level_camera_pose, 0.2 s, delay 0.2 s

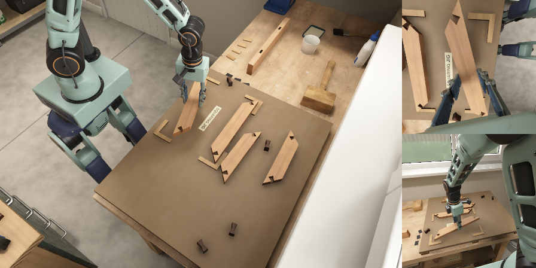R -31 751 652, -1 100 -1, -96 -1 27, 45. Base. Camera 864, 0 83 56, 100 0 0
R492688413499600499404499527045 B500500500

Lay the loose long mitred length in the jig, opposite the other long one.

R493695416500600500410500543033
